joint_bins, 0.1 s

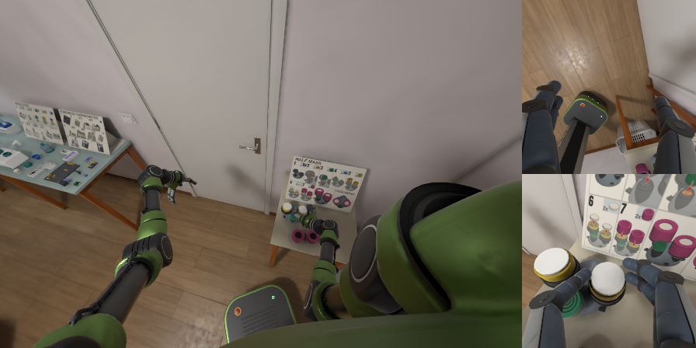R joints 44 -10 79 64 -66 6, 476 -402 907, 79 -25 -56, -20 -97 15, 45, tips 0 -34 145, 12 27 147, -12 29 147. L joints 6 35 55 38 -71 110, 717 221 1031, 5 0 -100, 55 -84 3, 126, tips 0 75 145, 12 -74 147, -12 -74 147. Torso joints 833. Base. Camera 106 -23 1833, 59 -19 -79, -30 -95 0

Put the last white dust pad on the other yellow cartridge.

128 128 128 128 128 128 86 128 128 128 128 128 128 128 128 128 128 128 128 128 128 128 255 128 128 128 128 128 128 128 128 128 128 128 128 128
